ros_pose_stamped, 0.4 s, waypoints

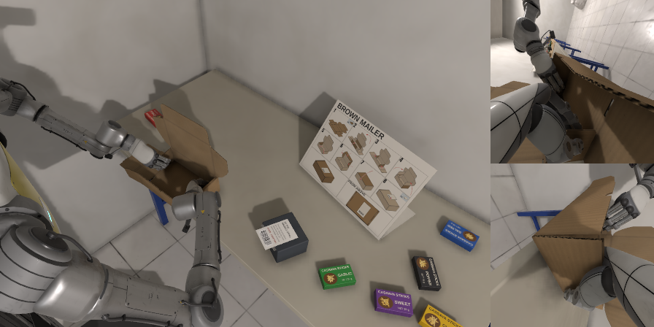R 586 40 881, 77 -7 -64, -1 99 -12, 8, tips 18 49 133, 24 73 134, 7 72 135, -11 72 131. L 524 275 894, 61 -2 -79, -6 100 -6, 9, tips 15 -27 133, 24 -52 134, 6 -51 132, -11 -57 131. Base. Camera 192 -644 1890, 43 53 -73, 77 -64 -1
right_pose: {position: {x: 0.5861, y: 0.0395, z: 0.8806}, orientation: {x: -0.029, y: 0.905, z: -0.052, w: 0.422}}
right_gripper: {position: 0.0079}
right_thumb: {thumb_x: 0.0183, thumb_y: 0.0486, thumb_z: 0.1329}
right_index: {index_x: 0.0241, index_y: 0.0734, index_z: 0.1343}
right_middle: {middle_x: 0.0071, middle_y: 0.0721, middle_z: 0.1345}
right_ring: {ring_x: -0.0113, ring_y: 0.0721, ring_z: 0.1307}
left_pose: {position: {x: 0.5241, y: 0.2752, z: 0.8940}, orientation: {x: -0.037, y: 0.945, z: -0.021, w: 0.324}}
left_gripper: {position: 0.0088}
left_thumb: {thumb_x: 0.0148, thumb_y: -0.0266, thumb_z: 0.1325}
left_index: {index_x: 0.0242, index_y: -0.0522, index_z: 0.1340}
left_middle: {middle_x: 0.0060, middle_y: -0.0510, middle_z: 0.1319}
left_ring: {ring_x: -0.0111, ring_y: -0.0572, ring_z: 0.1313}
base: {forward: 0.0000, left: 0.0000, turn_left: 0.000}

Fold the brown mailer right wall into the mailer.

right_pose: {position: {x: 0.5861, y: 0.0389, z: 0.8668}, orientation: {x: -0.025, y: 0.901, z: -0.056, w: 0.430}}
right_gripper: {position: 0.0000}
right_thumb: {thumb_x: 0.0143, thumb_y: 0.0514, thumb_z: 0.1321}
right_index: {index_x: 0.0241, index_y: 0.0744, index_z: 0.1343}
right_middle: {middle_x: 0.0065, middle_y: 0.0702, middle_z: 0.1345}
right_ring: {ring_x: -0.0103, ring_y: 0.0724, ring_z: 0.1305}
left_pose: {position: {x: 0.5139, y: 0.2864, z: 0.9226}, orientation: {x: -0.080, y: 0.945, z: -0.023, w: 0.316}}
left_gripper: {position: 0.0531}
left_thumb: {thumb_x: 0.0117, thumb_y: -0.0086, thumb_z: 0.1334}
left_index: {index_x: 0.0250, index_y: -0.0816, index_z: 0.1351}
left_middle: {middle_x: 0.0060, middle_y: -0.0813, middle_z: 0.1354}
left_ring: {ring_x: -0.0111, ring_y: -0.0825, ring_z: 0.1317}
base: {forward: -0.0001, left: 0.0000, turn_left: 0.000}
